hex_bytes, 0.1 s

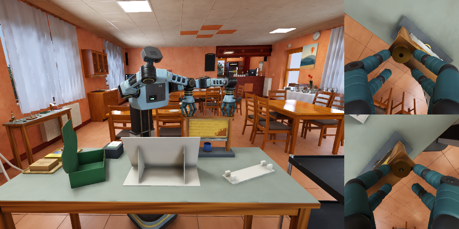R 110 284 1165, -1 100 0, -69 -1 72, 35, tips 18 -25 131, 19 26 131, -19 25 131, -19 -25 131. L 396 285 1157, 1 100 -1, -81 0 -59, 34, tips 19 26 131, 19 -25 131, -19 -25 131, -19 25 131. Base. Camera 590, 0 24 97, 100 2 0

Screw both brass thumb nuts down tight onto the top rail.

80883A7FC804807536B0B80080080080080080080080080080080080080683A7FE80B7FC53DB15800800800800800800800800800800800800800800800
